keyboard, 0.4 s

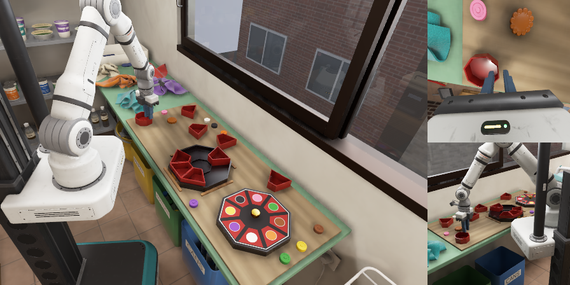R -274 712 1127, 0 100 0, 78 0 -63, 20. Base. Camera 1601, 4 61 79, 100 -6 0

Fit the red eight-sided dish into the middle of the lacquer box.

> a1 f21 w1 x20
